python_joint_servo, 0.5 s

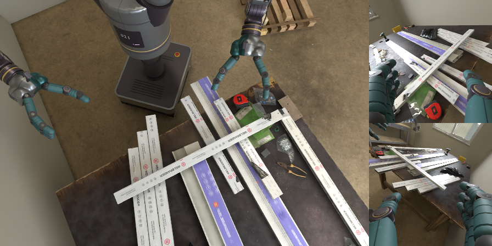R joints 23 43 2 112 72 52 -88, 687 -75 294, 32 87 -38, 92 -19 35, 186, tips 0 -110 235, 37 103 238, 0 104 238, -37 103 238. L joints 98 24 11 137 -83 -60 71, 352 638 276, 89 11 -44, -2 -96 -27, 202, tips 0 120 232, 37 -117 234, 0 -117 234, -37 -117 234. Torso joints 164. Camera 809 497 1175, -25 -7 -97, -27 96 0
right.servo_j([0.397, 0.745, 0.028, 1.954, 1.254, 0.900, -1.540])
right.gripper.move(0.186)
right.move_thumb(0.000, -0.110, 0.235)
right.move_index(0.037, 0.103, 0.238)
right.move_middle(0.000, 0.104, 0.238)
right.move_ring(-0.037, 0.103, 0.238)
left.servo_j([1.714, 0.419, 0.186, 2.384, -1.444, -1.041, 1.241])
left.gripper.move(0.202)
left.move_thumb(0.000, 0.120, 0.232)
left.move_index(0.037, -0.117, 0.234)
left.move_middle(0.000, -0.117, 0.234)
left.move_ring(-0.037, -0.117, 0.234)
torso.move(0.164)

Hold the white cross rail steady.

right.servo_j([0.398, 0.745, 0.028, 1.954, 1.254, 0.900, -1.541])
right.gripper.move(0.147)
right.move_thumb(0.000, -0.084, 0.242)
right.move_index(0.037, 0.071, 0.243)
right.move_middle(0.000, 0.090, 0.240)
right.move_ring(-0.037, 0.071, 0.243)
